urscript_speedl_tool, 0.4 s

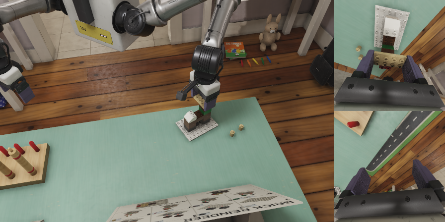R -521 611 590, 0 100 0, -85 0 52, 94. L 90 674 586, -1 100 1, -51 -1 86, 63. Base. Camera 805, -4 78 62, 100 5 0

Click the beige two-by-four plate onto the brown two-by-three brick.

speedl(in_tool([0.000, 0.000, 0.000, 0.00, 0.00, 0.00]), a=5) # right
rq_move(0) # right
speedl(in_tool([-0.015, -0.006, 0.018, 0.00, 0.00, 0.00]), a=5) # left
rq_move(111) # left
set_base([0.000, 0.000, 0.000])
